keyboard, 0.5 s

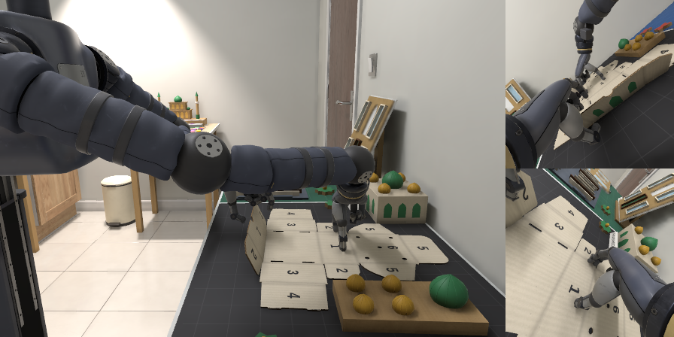R 198 361 791, 3 100 1, 15 -1 99, 82, tips 16 -2 124, 24 94 125, 6 96 125, -10 40 66, -22 39 59. L 3 322 831, 44 89 -11, -86 46 21, 40, tips 15 -9 115, 15 -84 116, 6 -44 75, -10 -40 66, -21 -39 60. Base. Camera 378, 0 24 97, 100 2 0

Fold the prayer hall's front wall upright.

R> x2 thumb -1 2 -1 middle 0 -2 0 L> d41 r16 s27 i1 q5 j4
